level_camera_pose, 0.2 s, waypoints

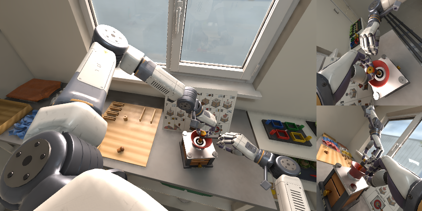R 290 569 331, -52 70 49, -51 -72 47, 2, tips 15 38 124, 21 55 126, 4 55 126, -12 56 122, -27 58 109. L 213 536 374, 0 100 0, -100 0 5, 18, tips 15 -30 124, 24 -62 125, 6 -63 125, -10 -41 57, -22 -42 51. Base. Camera 752, 0 69 72, 100 0 0
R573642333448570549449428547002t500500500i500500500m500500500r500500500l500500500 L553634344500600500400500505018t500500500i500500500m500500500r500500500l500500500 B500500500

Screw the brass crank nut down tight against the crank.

Rr500501500 L553634344500600500403500525003t500488496i499506498m500507497
